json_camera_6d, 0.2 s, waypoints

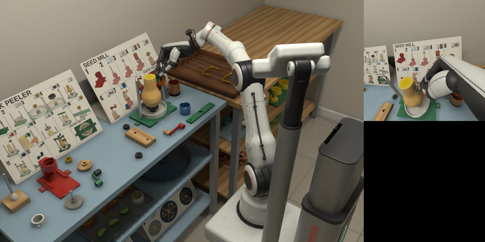R -101 -215 1645, -49 87 5, -68 -42 60, 0, tips 23 60 175, 24 73 178, 9 63 92, -14 60 82, -31 58 74. Base. Camera 985, -4 -80 -59
{"arm": {"position": [-0.101, -0.215, 1.645], "rotation": [-0.545, -0.254, -0.799, -0.683, -0.417, 0.599], "gripper": 0.000, "thumb": [0.023, 0.060, 0.175], "index": [0.024, 0.073, 0.178], "middle": [0.009, 0.063, 0.092], "ring": [-0.014, 0.060, 0.082], "little": [-0.031, 0.058, 0.074]}, "base": [0.000, 0.000, 0.000]}

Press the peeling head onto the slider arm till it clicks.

{"arm": {"position": [-0.102, -0.207, 1.650], "rotation": [-0.551, -0.251, -0.796, -0.684, -0.411, 0.603], "gripper": 0.000, "thumb": [0.028, 0.104, 0.150], "index": [0.034, 0.023, 0.149], "middle": [0.009, 0.064, 0.090], "ring": [-0.015, 0.062, 0.080], "little": [-0.031, 0.059, 0.072]}, "base": [0.000, 0.000, 0.000]}
